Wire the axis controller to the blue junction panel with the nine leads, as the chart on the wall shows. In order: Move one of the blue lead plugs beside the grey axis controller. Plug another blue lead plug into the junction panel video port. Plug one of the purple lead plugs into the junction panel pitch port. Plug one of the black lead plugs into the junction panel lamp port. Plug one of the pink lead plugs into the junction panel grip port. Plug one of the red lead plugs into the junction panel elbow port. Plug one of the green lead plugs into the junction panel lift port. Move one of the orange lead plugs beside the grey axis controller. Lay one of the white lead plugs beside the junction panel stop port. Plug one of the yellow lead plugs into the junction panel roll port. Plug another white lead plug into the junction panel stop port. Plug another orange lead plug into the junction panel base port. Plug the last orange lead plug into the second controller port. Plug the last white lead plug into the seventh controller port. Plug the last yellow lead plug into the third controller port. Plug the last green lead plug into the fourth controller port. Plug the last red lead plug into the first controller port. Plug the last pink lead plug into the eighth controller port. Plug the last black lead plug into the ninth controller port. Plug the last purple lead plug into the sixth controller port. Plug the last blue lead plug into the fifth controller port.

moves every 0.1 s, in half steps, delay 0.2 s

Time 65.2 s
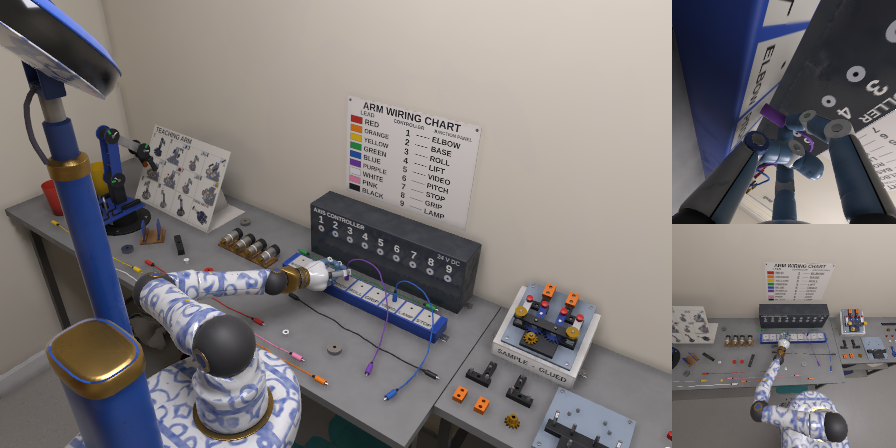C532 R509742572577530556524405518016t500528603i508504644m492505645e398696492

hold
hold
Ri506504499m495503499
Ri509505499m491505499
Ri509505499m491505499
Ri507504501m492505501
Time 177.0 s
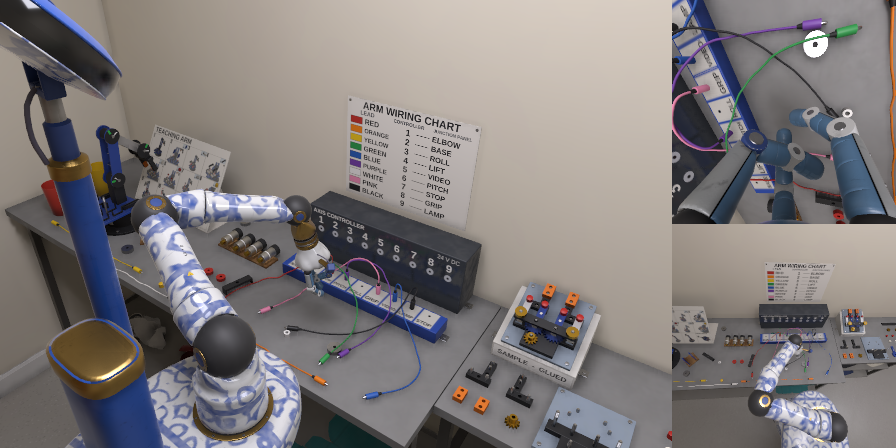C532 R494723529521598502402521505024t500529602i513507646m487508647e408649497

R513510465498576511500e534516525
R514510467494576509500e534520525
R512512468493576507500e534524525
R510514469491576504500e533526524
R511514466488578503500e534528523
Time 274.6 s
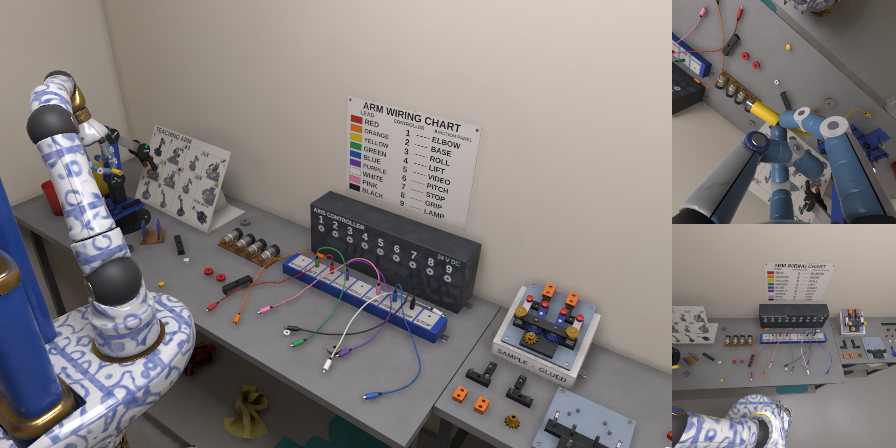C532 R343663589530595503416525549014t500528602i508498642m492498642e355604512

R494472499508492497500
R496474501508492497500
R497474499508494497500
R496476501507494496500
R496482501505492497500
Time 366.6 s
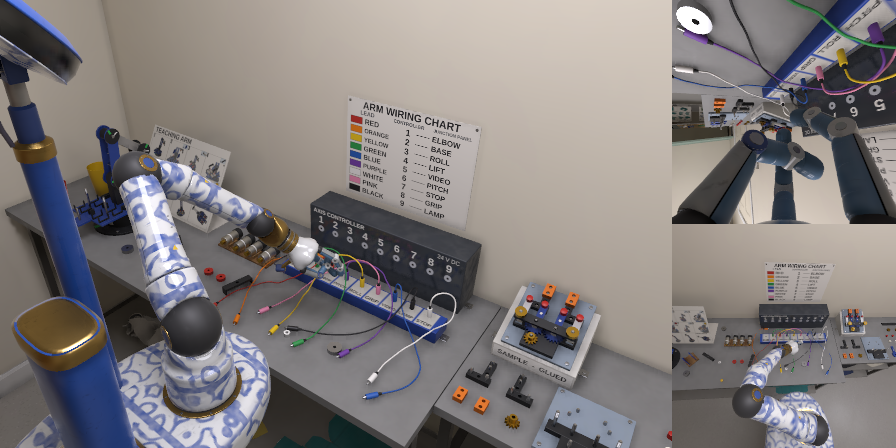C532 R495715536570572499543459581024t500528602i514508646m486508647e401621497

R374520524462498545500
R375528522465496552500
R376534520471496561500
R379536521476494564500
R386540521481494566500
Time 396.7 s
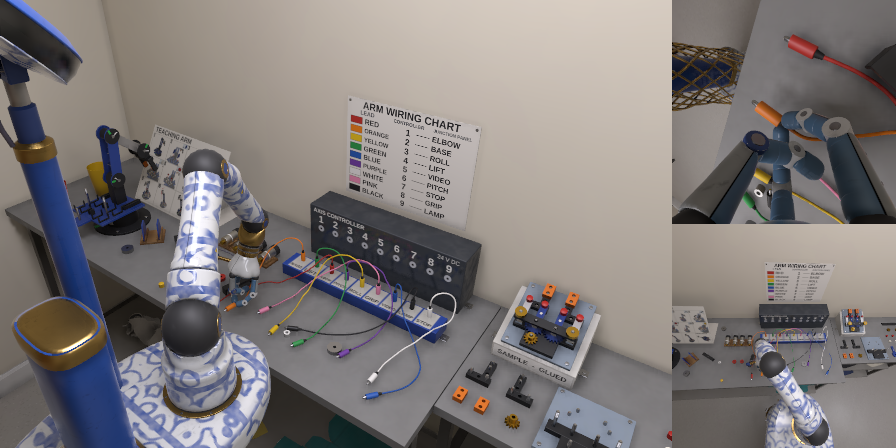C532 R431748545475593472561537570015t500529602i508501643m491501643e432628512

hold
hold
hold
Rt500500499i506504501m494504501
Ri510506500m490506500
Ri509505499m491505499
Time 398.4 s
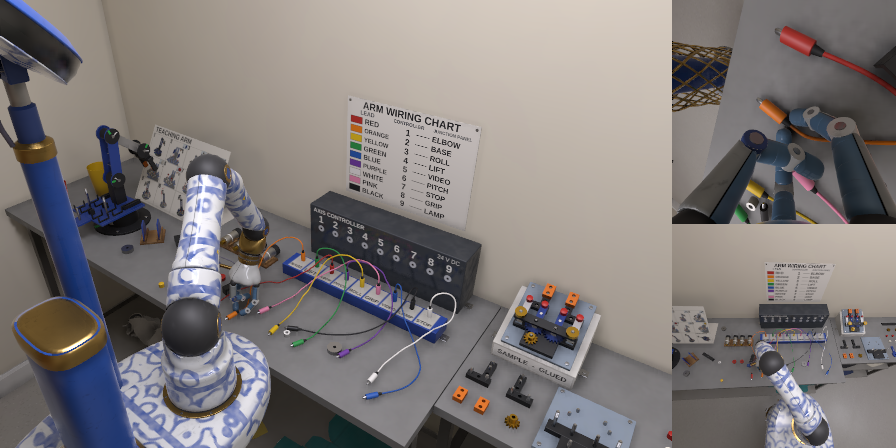C532 R431754545475593472561538570024t500529602i514507647m486508647e433632514

R514474507
R517480510
R512488507
hold
hold
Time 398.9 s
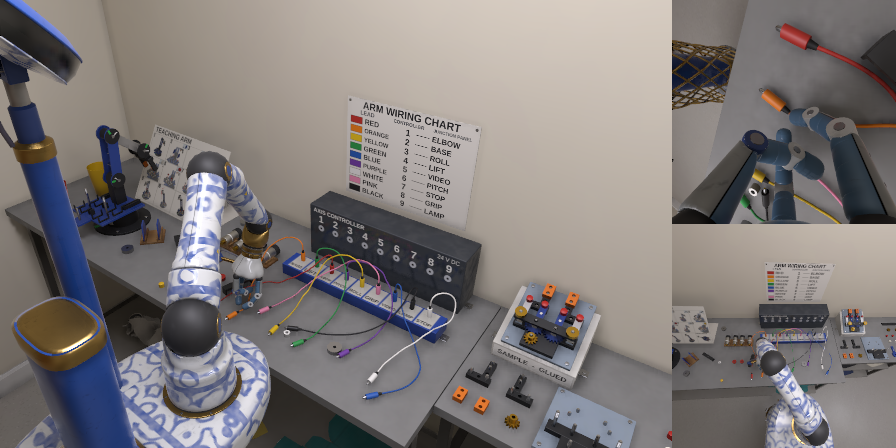C532 R434749547475593472561538570024t500529602i513507647m487508647e434630513

hold
R486518493500504500500e485506503
R472534487500508500500e483512507
R478536488
R491532494
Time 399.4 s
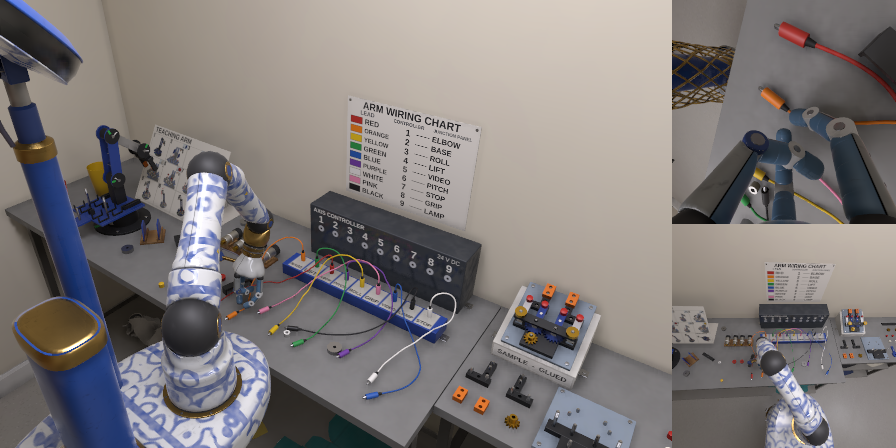C532 R432751545475593472562538569024t500529602i513507647m487508647e432631514

R498520497
Ri502505502m498504502
Ri504510504m496509504
Ri506514506m495513506
Ri491503499m509503500
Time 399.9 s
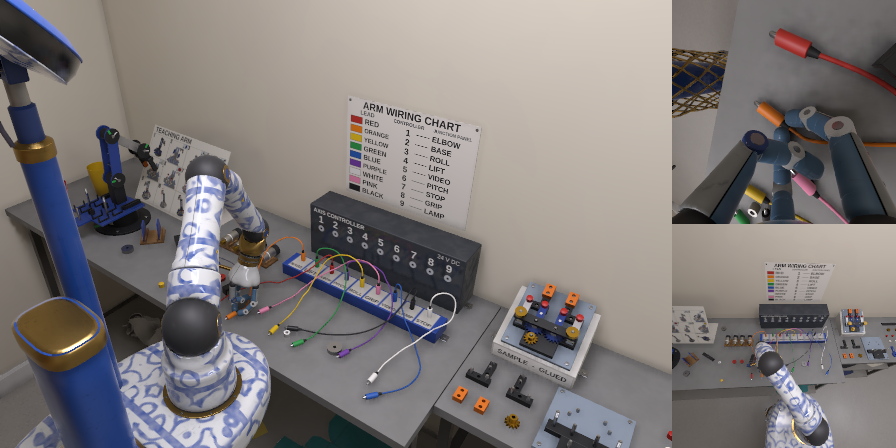C532 R431755545474593473563537568019t500529602i511503644m488504644e432633515

Ri481493487m520493487
Ri481493487
Rt500500499i485496490m515496490
Ri486501493m514501493
Ri486502494
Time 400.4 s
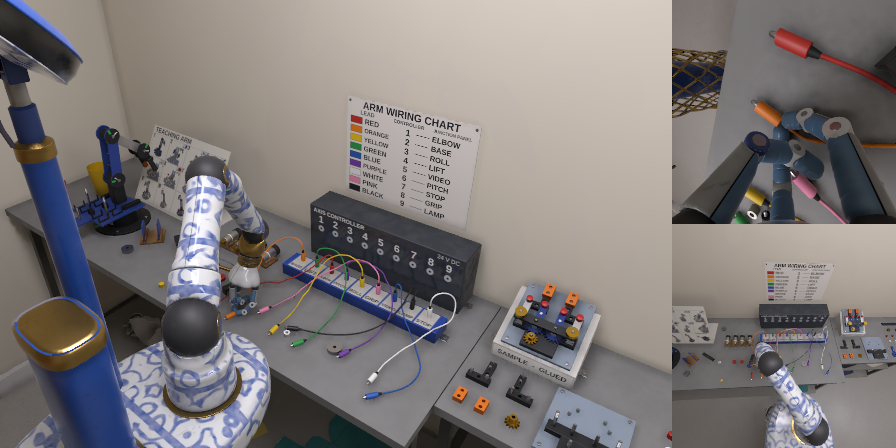C532 R430757545474593473563537568014t500529602i508499641m492499641e432634515

Rm513502494
Ri487501494
Rt500500501
Ri487501495
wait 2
R499484498
R500466500
R500460500t500499499i486499493m514499493
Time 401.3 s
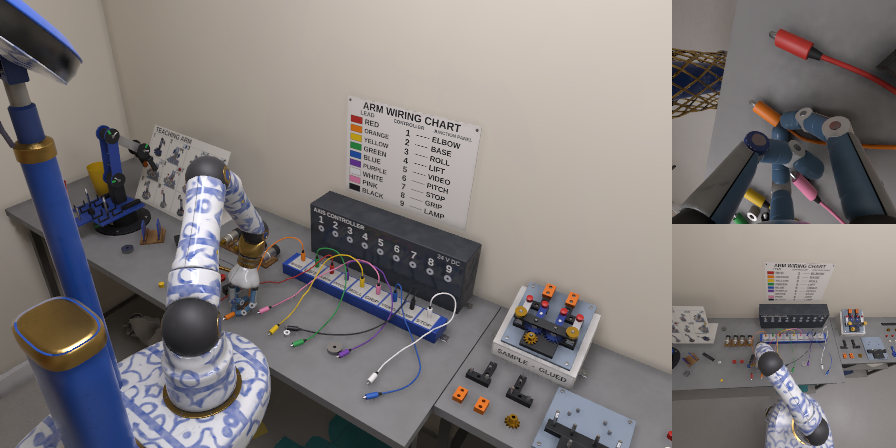C532 R430756544474593473563538568014t500529602i508500642m492500642e432634515

R502464499i485497491m515498492
R500478500t500500499i484496490m515497491
Rm516496490
Rt500500501i483496490
Rt500500501
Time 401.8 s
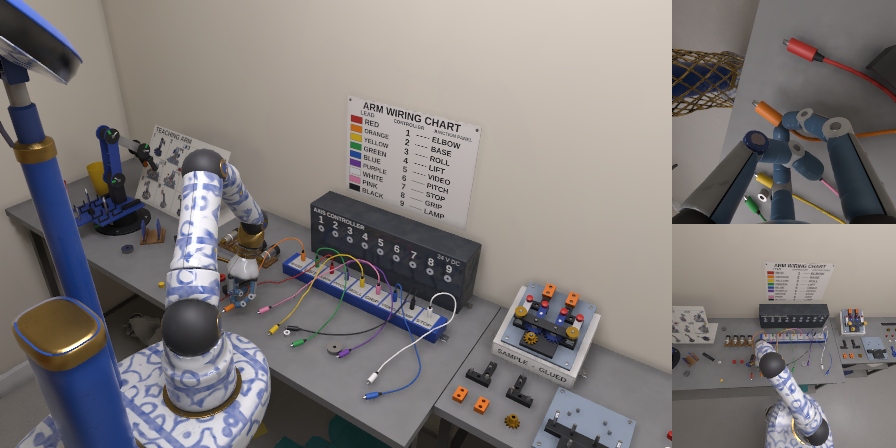C532 R430748544474593473563537568014t500528601i508501642m492501642e431628511

R500494500
R501466502
R504440502503494501500
R519432511512474504500
R535438520521452505500
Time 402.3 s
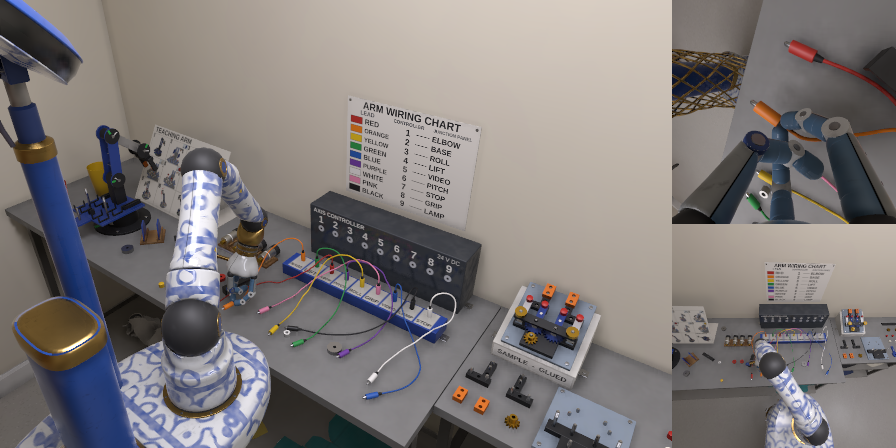C532 R430745545474593473563538568014t500528602i508500642m491500642e431626510

R546456525525438505500
R547474526527430504500
R546482529526426502500
R548484528524426500500e520492491
R548484528523426499500e519492489
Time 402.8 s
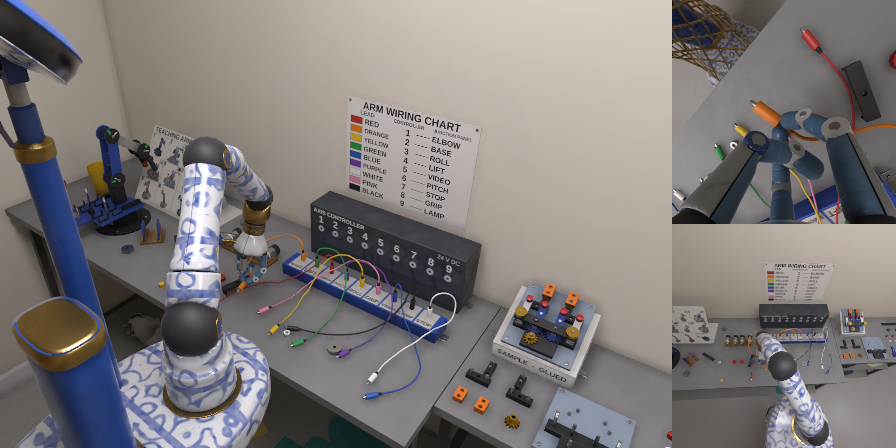C532 R441730551483597482516520597014t500528602i508500642m491500642e438616502

R548484528522426497500e524492489
R547484526521426495500e524492489
R545484528520426494500
R546484529518424490500
R548484528515424490500
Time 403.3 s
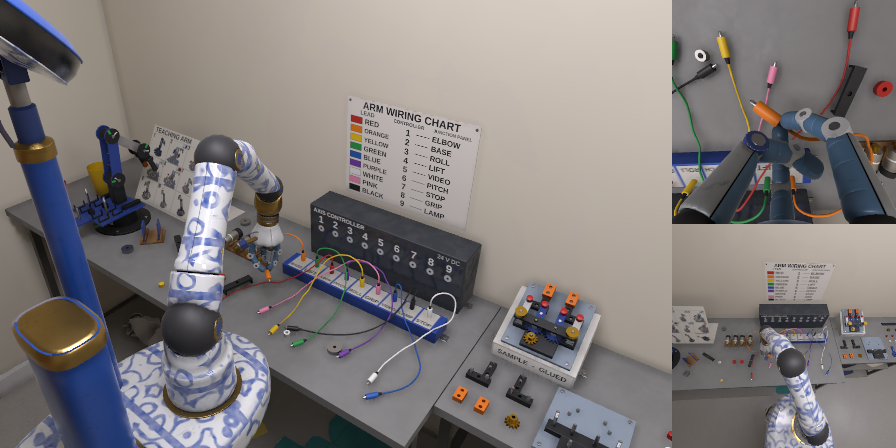C532 R455726559493600495448500585014t500528602i508500642m491500642e445614499

R546486529514426488500
R546488532514426486500
R544492533512424482500
R542494534509424482500
R542494537507426478500
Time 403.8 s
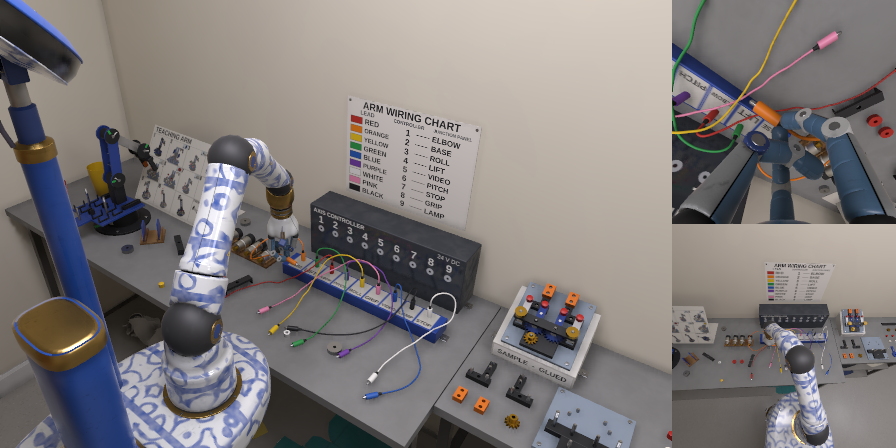C532 R468722568504600509404501528014t500528602i508500642m491500642e452615497

R540498538506428477500
R540500541506428477500
R538504542504426473500
R537508545503428472500
R535512549503434472500e511524519
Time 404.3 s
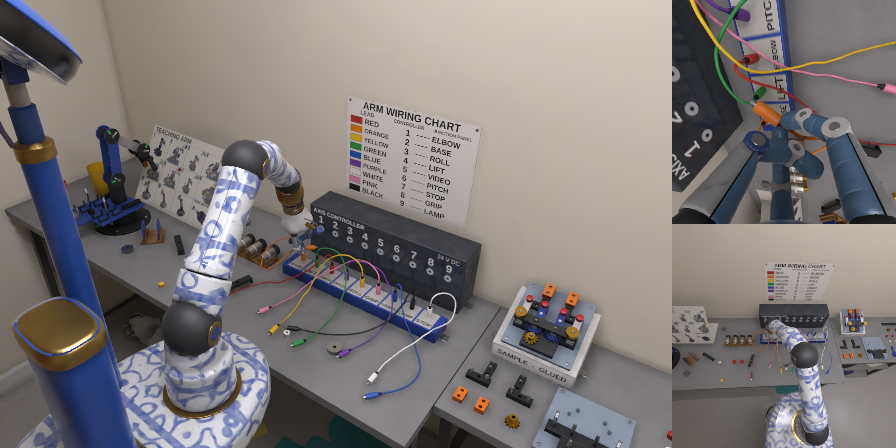C532 R480722580514597521411522459014t500528602i508500642m491500642e459619499

R535520549502450477500
R533528550500468486500
R532530544502484492500
R525528534
R512516518
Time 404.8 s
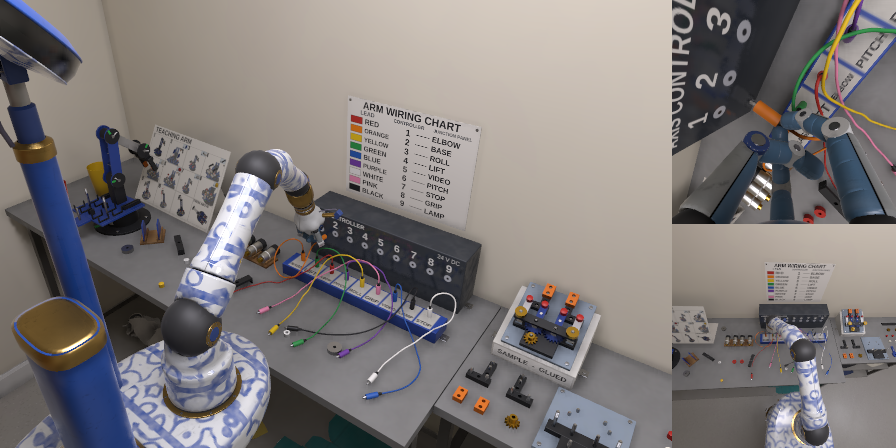C532 R489726592521593529444536425014t500528602i508500642m491500642e463627505

hold
hold
hold
R507500510498500501500
R515500519497498502500
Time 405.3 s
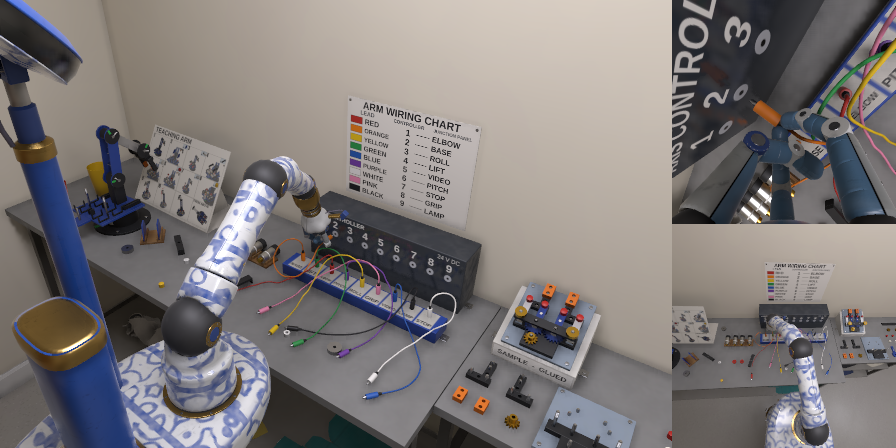C532 R493730597522593531447538424014t500528602i508500642m491500642e464632508

R515500519
R512498514
R508496512
R509494510
R507496507
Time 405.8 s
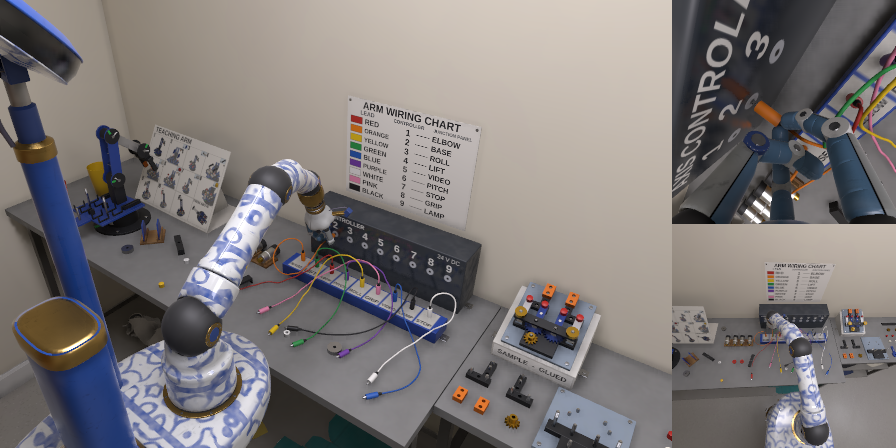C532 R495730600520593529447536423014t500528602i508501642m491500642e467637510

hold
hold
R506498506
R508498509
R507498507t500500499
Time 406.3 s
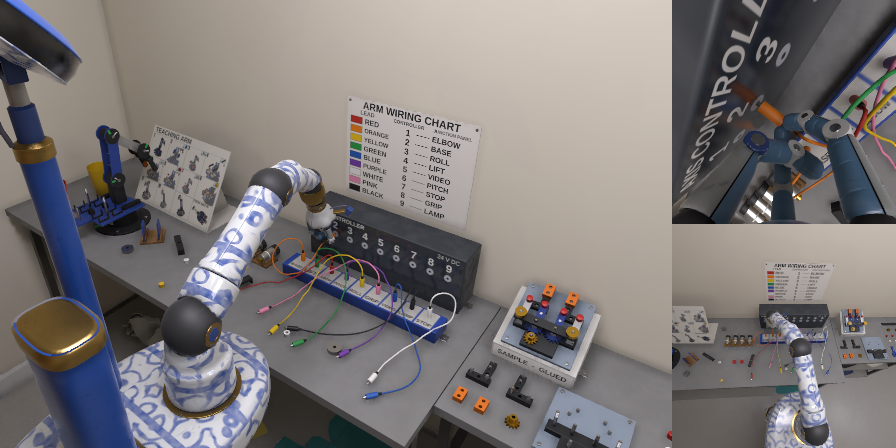C532 R496729601520593529447536423014t500528602i507504643m492503643e467639510

hold
Ri485492489m516493489
hold
Rt500500501
R503498501
R501498497
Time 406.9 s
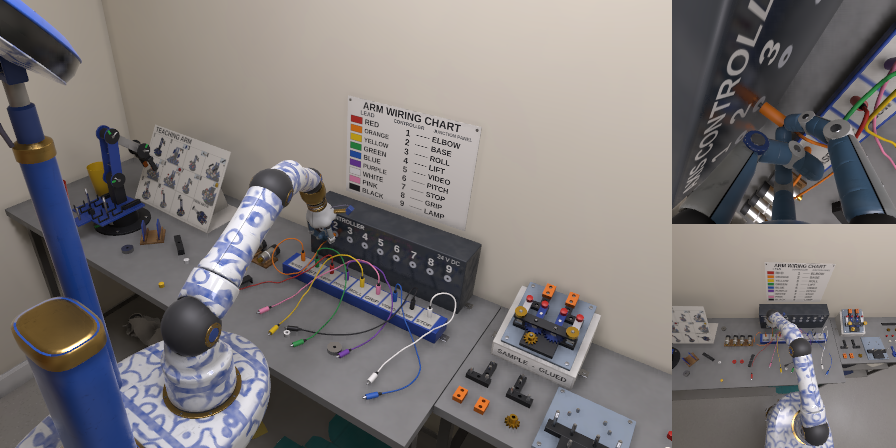C532 R496729602520594529447535423015t500528601i507505643m492504643e467639510

R501500497
hold
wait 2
Rt500500499i511506501m489506501
Ri509505499m491505499
Ri509505499m491505499
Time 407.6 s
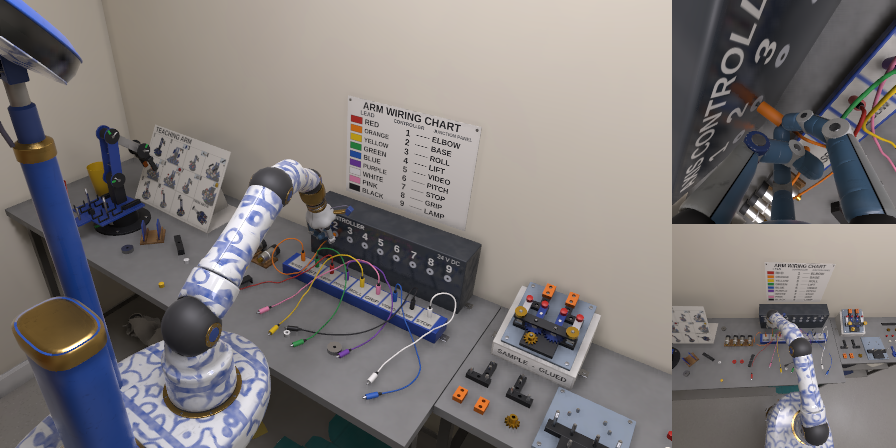C532 R496729601520593529447536423014t500528602i507502642m492502642e467638510

Rt500500501i506504503m495504503
Ri501501504m501502504
Ri497500503m504500503
Ri497499502m504499502
hold
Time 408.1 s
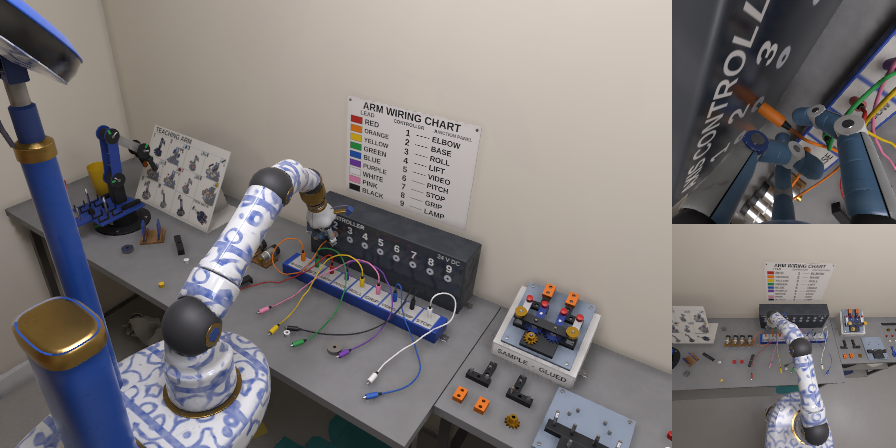C532 R496729601520593530447536423028t500528602i517508645m483508645e467638510

Ri499500501m501500501
Rm501500501
hold
hold
R501502502
R502504503
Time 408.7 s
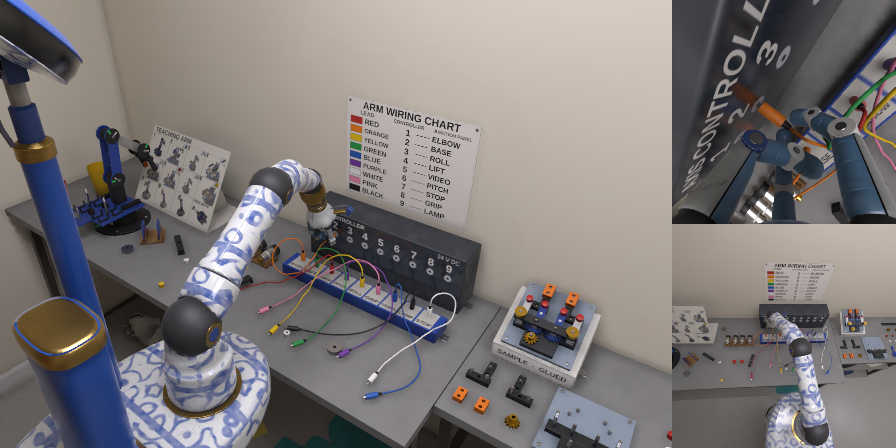C532 R496729601521593530447536423024t500528602i514508646m486508647e467638510

hold
hold
hold
Ri484491492m515491492
hold
Ri485491492m517490489
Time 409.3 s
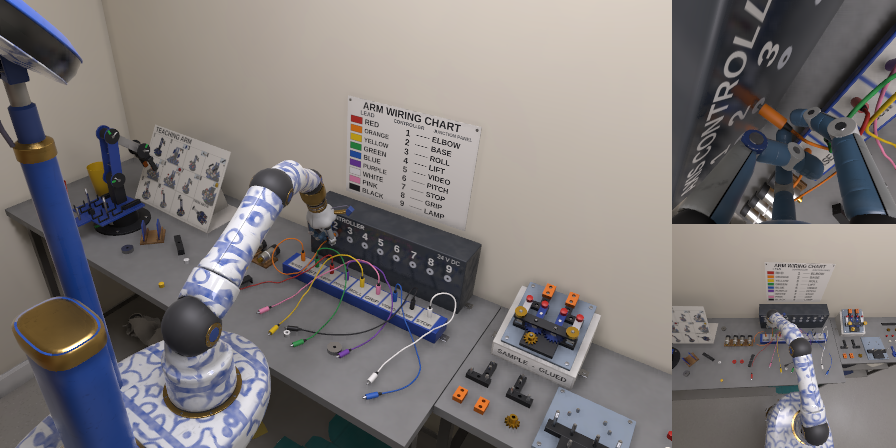C532 R496729602521593530447536423023t500528602i513508646m487507647e467639510

R501498502500500500500i483491489m519492487
Ri482492488
Ri482493488
Rt500500499i482494489m518495489
Rt500500498
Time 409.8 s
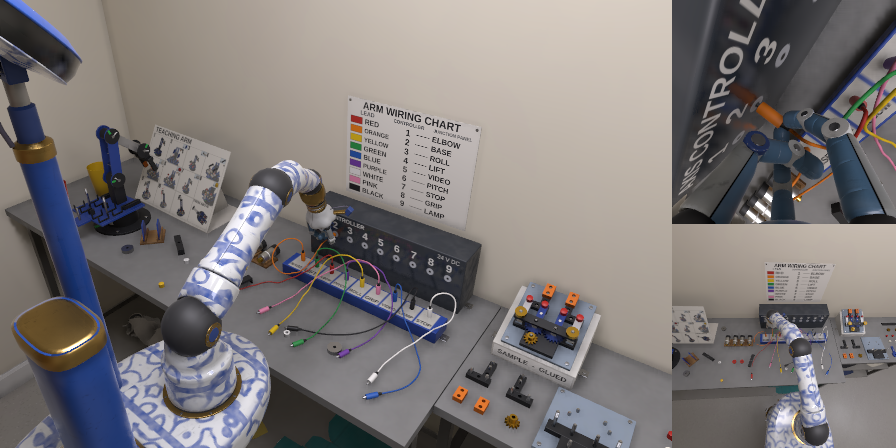C532 R496729601520593529447536423015t500528603i509502644m491502644e467639510

Rt500500499
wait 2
R504500507
R508502512
R512500514
R513498515
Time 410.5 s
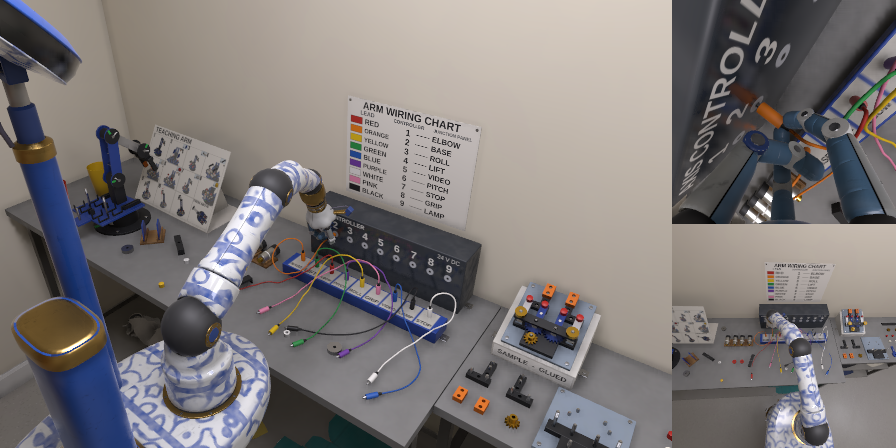C532 R496730602520594529447535423016t500528601i508503644m490503644e467640511

R514498517
R514498517
hold
hold
R504500502
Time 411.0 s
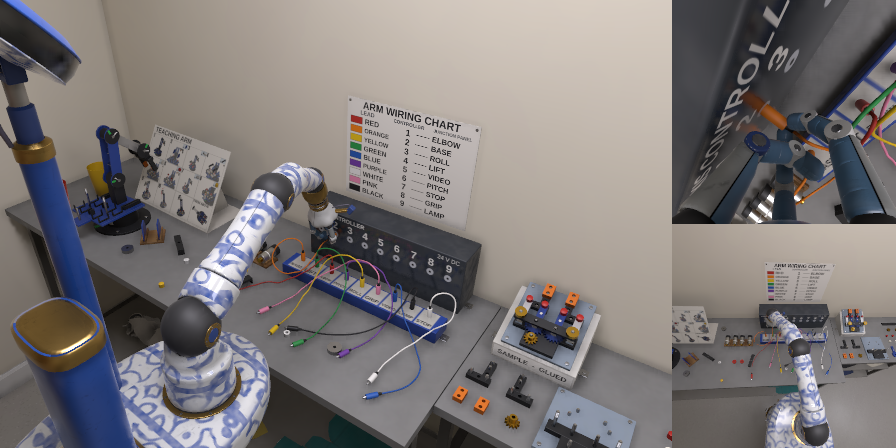C532 R497729603520594529447535423018t500528601i508507645m491507645e468642512

R499500496
R498502494
R498500494
hold
hold
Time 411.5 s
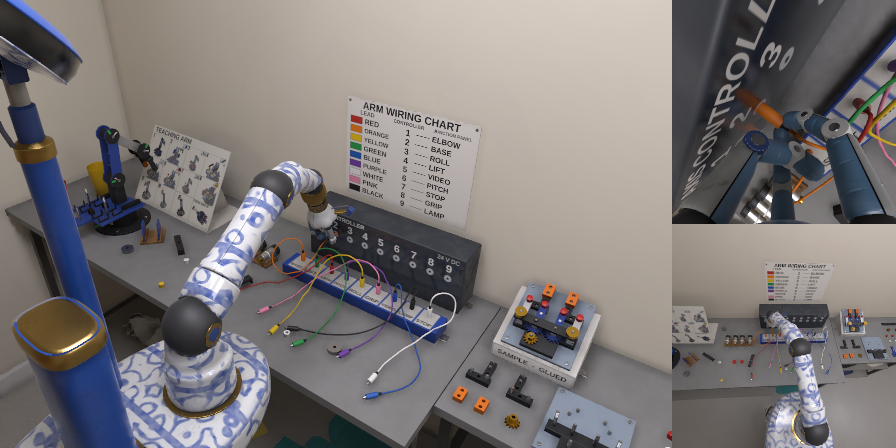C532 R496730602520593529447536423015t500528601i508501644m490501644e467639510

R500500500
hold
Rt500500499i501502499m500502498
Ri509506500m491506499
Ri509506499
Rt500500501i510506500m491506499
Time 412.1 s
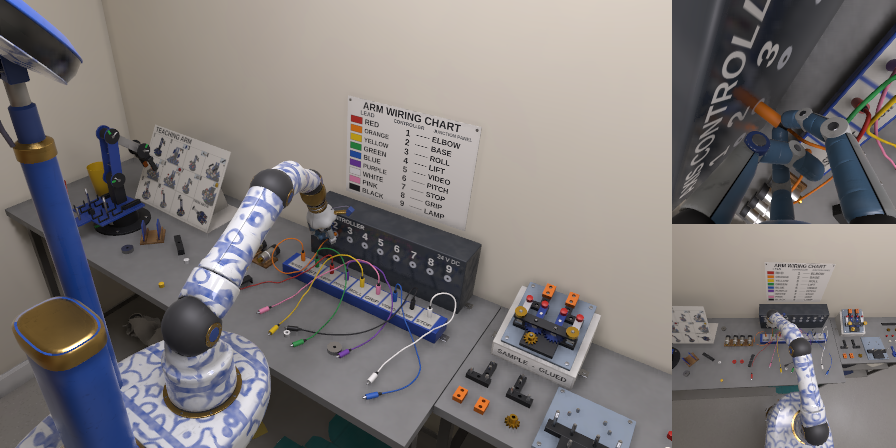C532 R496730602520593530447536423017t500528601i510501643m489501643e467639510

Rt500500502i503503502m498503502
Ri498501504m503501504
Ri495500503m506500503
Rm504500502
Ri497500500
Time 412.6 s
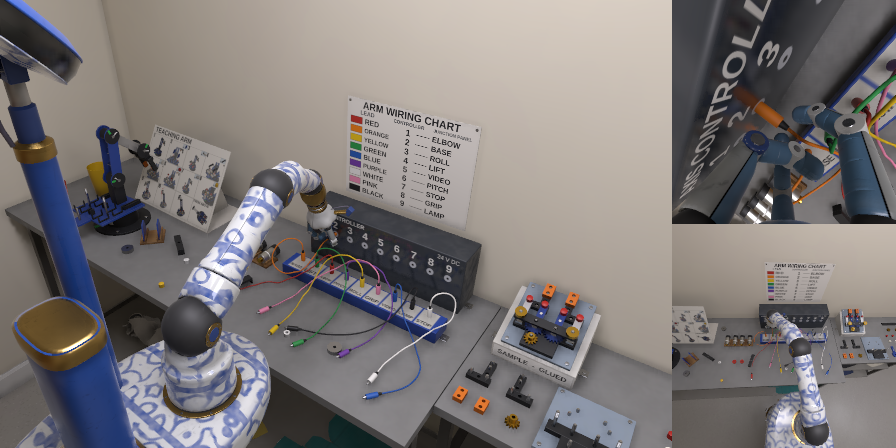C532 R496730602520593529447536423028t500528602i517508646m483508645e467639510

Rm501500501
hold
hold
R490474485
R482452466498502501500
R490450446499510506500
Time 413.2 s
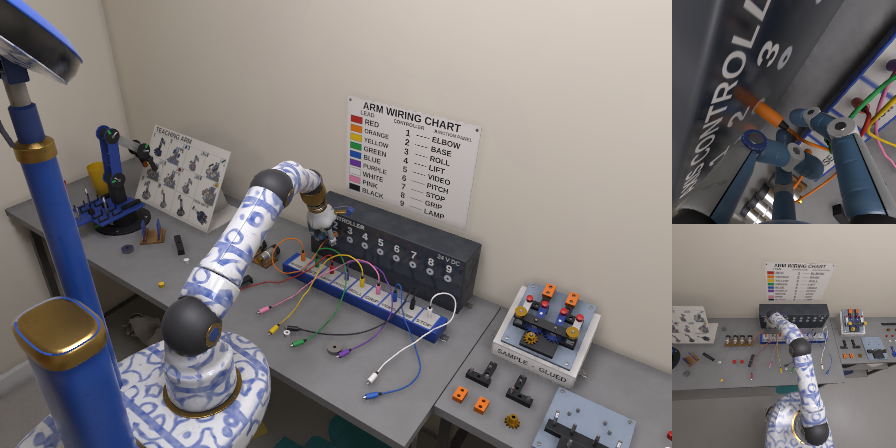C532 R496729601520593529447536423024t500528602i514508646m486507647e467636509

R505464432499522510500
R520478419500542517500
R529490411497558524500
R533496410496568527500
R534496414496574527500
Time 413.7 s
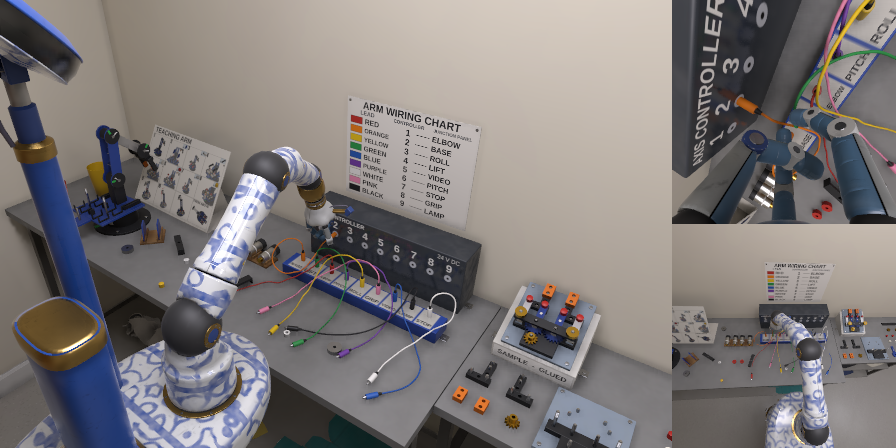C532 R497719584518595525427530439024t500528602i514508646m487507647e467621497

R532496416492576524500
R532498416491576523500
R532502416490576521500
R532504416489576519500e503490486
R531508417487576516500
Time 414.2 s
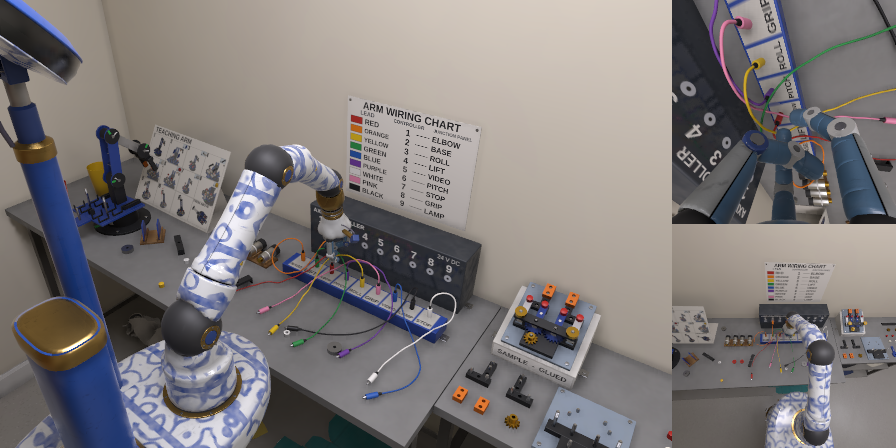C532 R505719562509599513401510494024t500528602i514508646m487507647e469616490

R531510417485576513500
R532512416485578510500
R531514417484576508500
R529518418481574508500
R530522419479574505500
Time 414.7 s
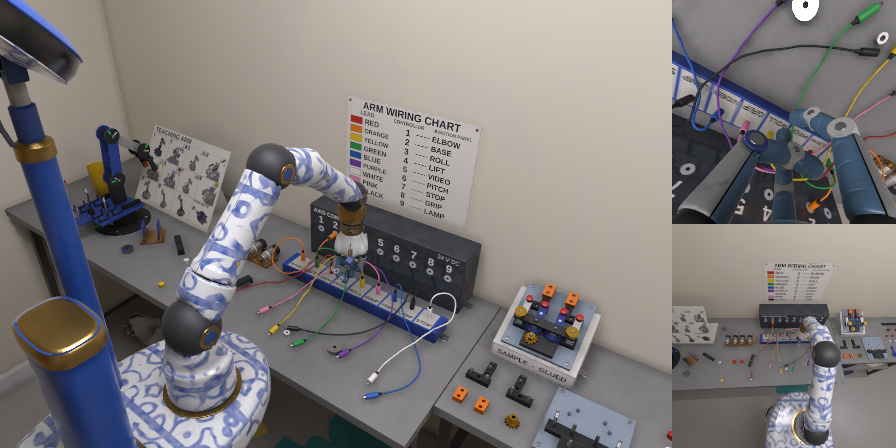C532 R514722536498600497427500568024t500528602i514508646m487507647e472614486

R531524421478574500500
R529526421478574500500
R529528421476574497500
R529530421473574496500
R530528422474572493500
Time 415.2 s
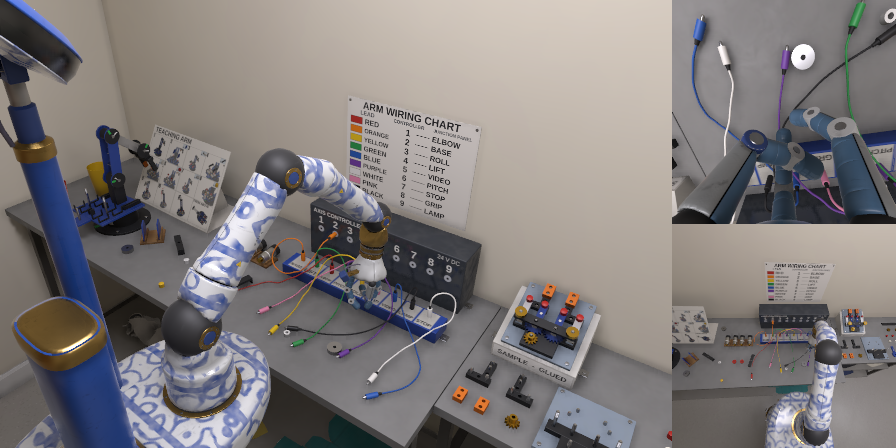C532 R522728513488598483490516598024t500528602i514508646m487507647e477619488

R530532422473568492500
R526544427476554492500
R524558438483538492500e527546518
R515562461491520494500
R504556485496506498500
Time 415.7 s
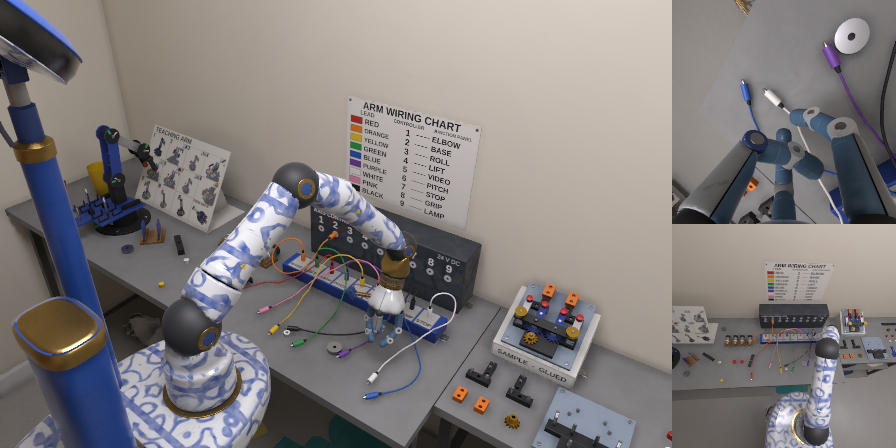C532 R529737494479594471545535582024t500528602i514508646m487507647e483627491

R501534497
hold
hold
hold
R490516499
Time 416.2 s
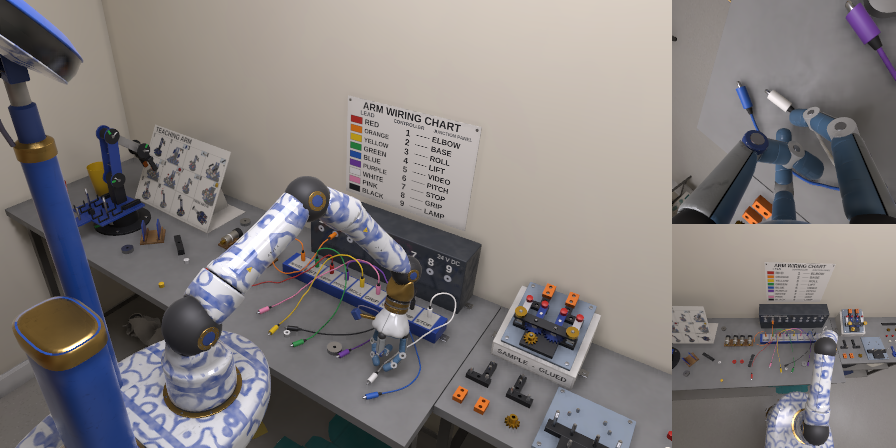C532 R531749489478593469553538576024t500528602i514508646m487507647e487635494

R483534500500502500500
R486536497
R493530497
R496516498
R498512497i501503502m498504502
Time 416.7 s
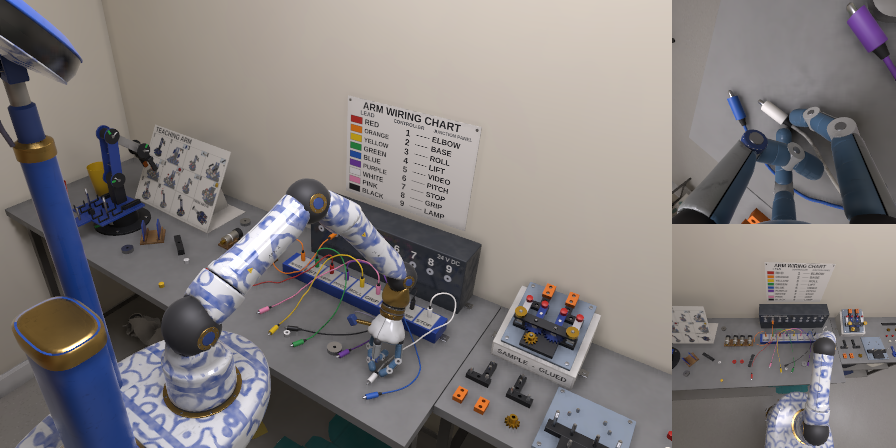C532 R528755488478593469554538575022t500528602i513506646m487506646e488638495

Ri503506504m497508503
R498510497i503508505m496512504
Ri490500500m510502499
Rt500500499i481492487m519493488
hold
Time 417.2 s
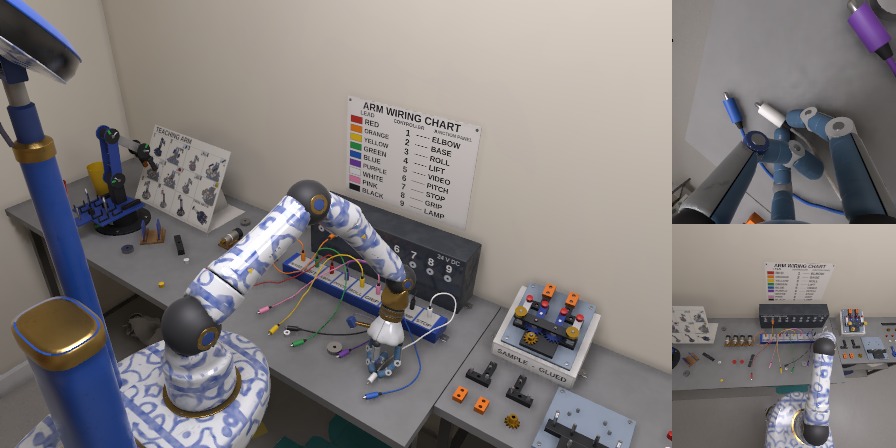C532 R528755489479593470554537575020t500528602i511505645m487505645e488638495

Ri486496490m515496491
Ri486500493m513501494
hold
Rt500500501
hold
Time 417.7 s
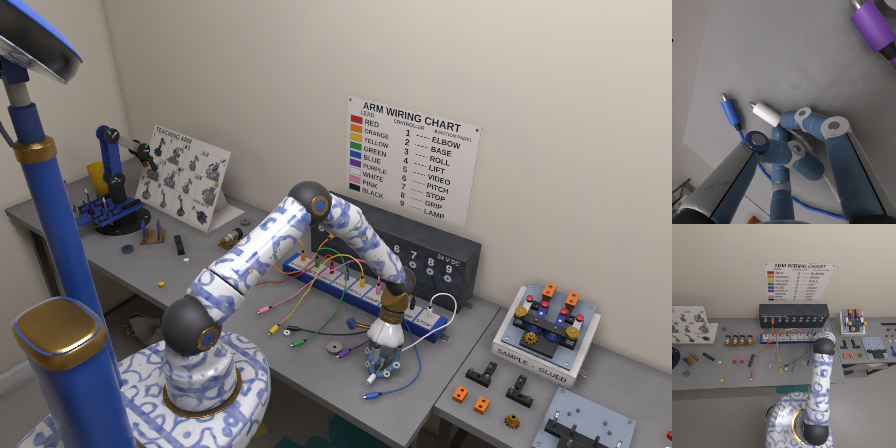C532 R528757488478593469554537575014t500528601i508499642m491500642e488639495

hold
hold
R500484500
R500466500
R499458498
R500462500
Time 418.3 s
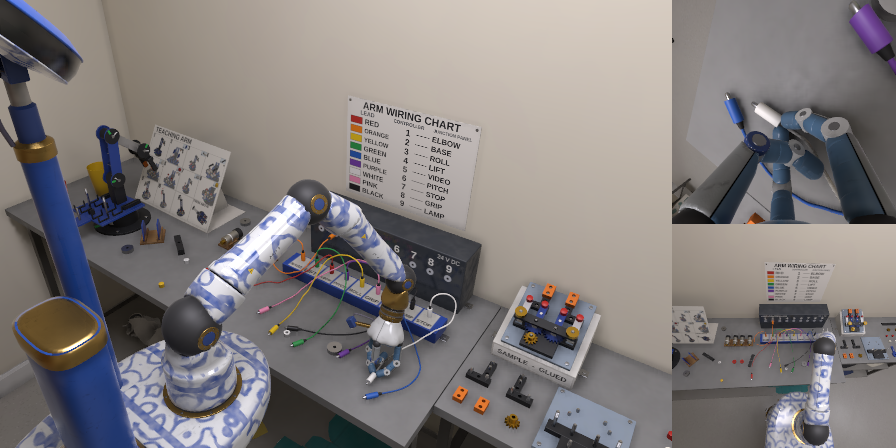C532 R528754488478593469554538575014t500528602i508501643m491501643e488638495

R501476502
hold
hold
hold
R500466500500502500500
R501434504501508497500
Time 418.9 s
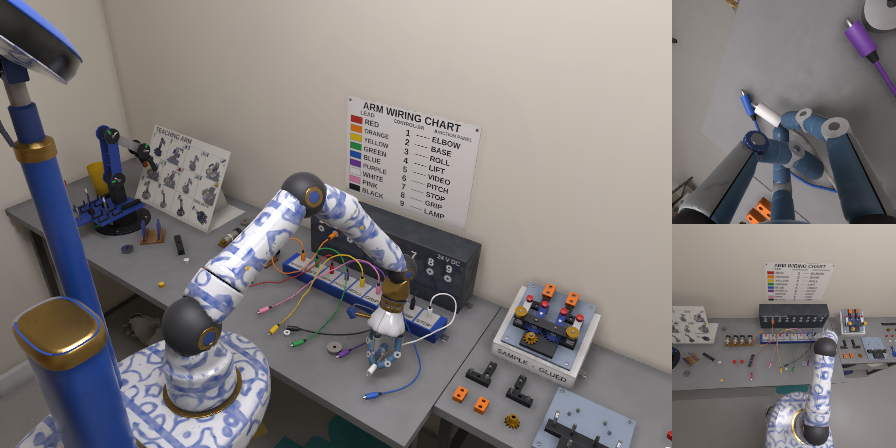C532 R528748488478593469554538575015t500528602i508501643m491501643e486633493

R502430521500530486500
R504440538500554476500
R506456549501568473500
R506472552501574473500e465492519
R506480552504574473500e466496521
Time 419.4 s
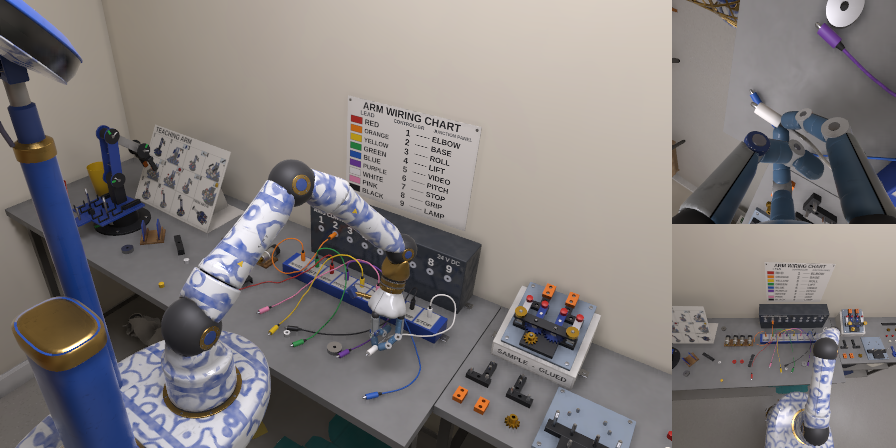C532 R529732494483595476578528556015t500528602i508501643m491501643e477623492

R506482552507576474500
R507480550509578477500
R507482550510576479500
R509482552512576482500
R507482553513578484500
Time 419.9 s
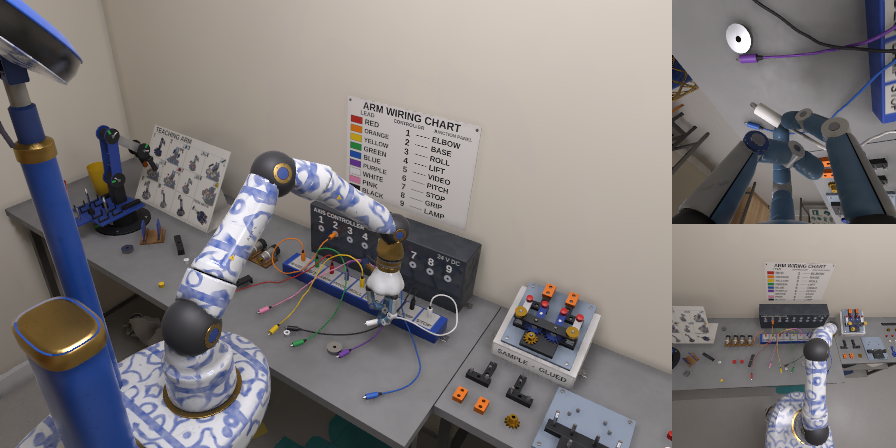C532 R531727508492599489600508495015t500528602i508501643m491502643e470622496

R509484552515578487500
R511486553517578489500
R516490552518576490500
R517492551520576494500e483514521
R519492553521578495500
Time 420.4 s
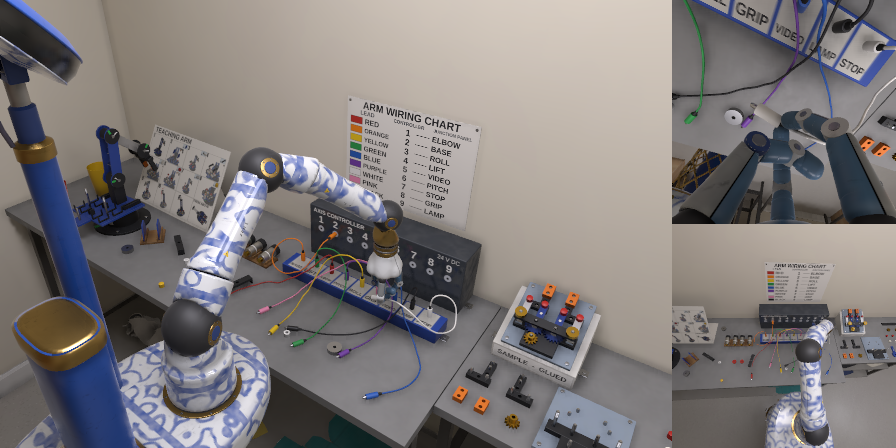C532 R534723523502600504570501428015t500528602i508501643m491502643e464622500

R520496552522576497500
R524500549526576499500
R527502547528576503500
R530504548528574505500
R532510548528570505500
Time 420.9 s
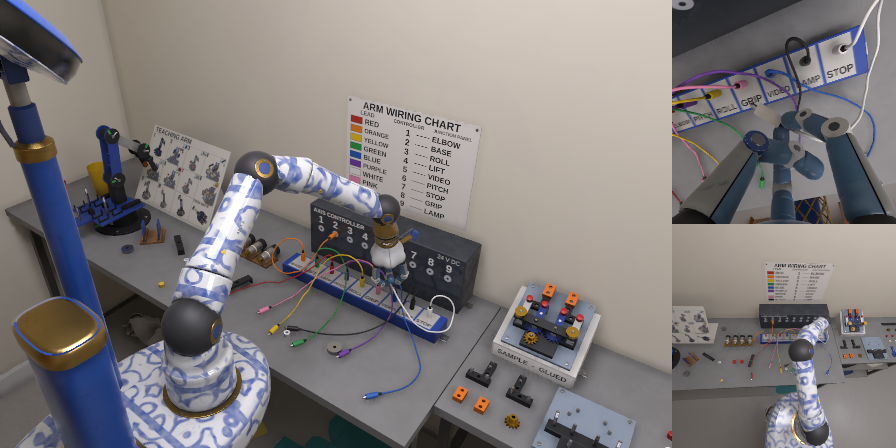C532 R539721538513598518503518402015t500528602i508501643m491502643e461627505

R535520549525556505500
R535528549518538505500
R532532544508520502500
R526528535
R513516520
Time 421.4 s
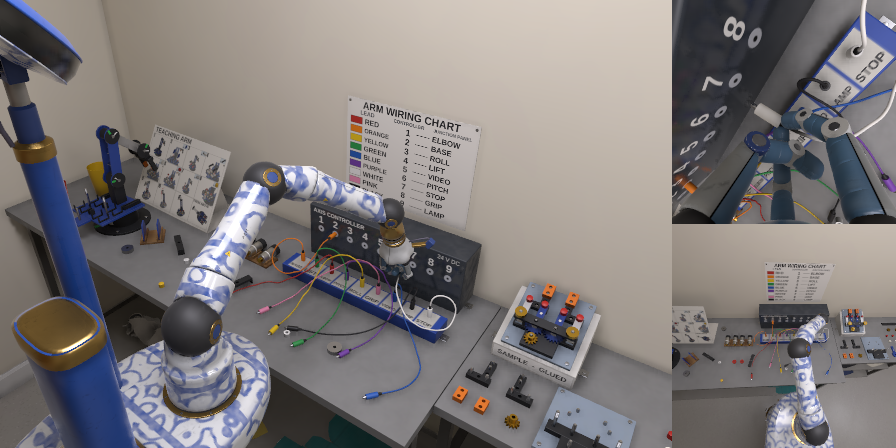C532 R550726553521593530447536423015t500528602i508501643m491502643e466639511

hold
R500500500
hold
R501500502502500499500
R499502510502508499500
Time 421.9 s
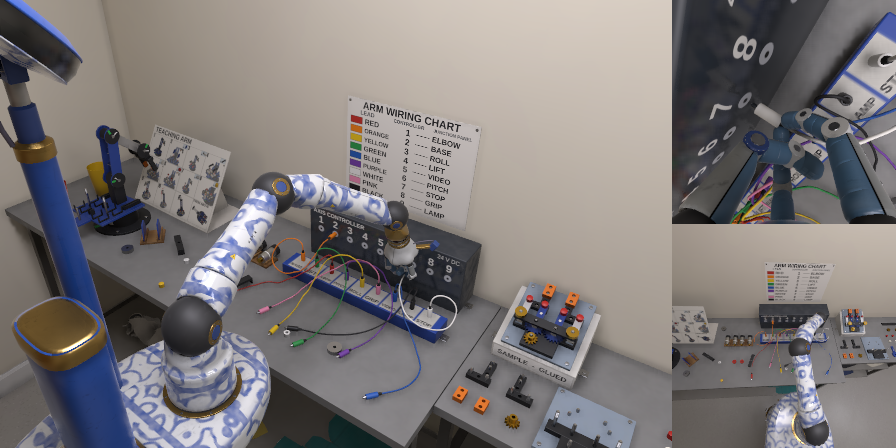C532 R552729557522593530446537424015t500528602i508501643m491502643e468642511

R498502518500516500500
R503500519
R509498513500504500500
R509496510
R509496513
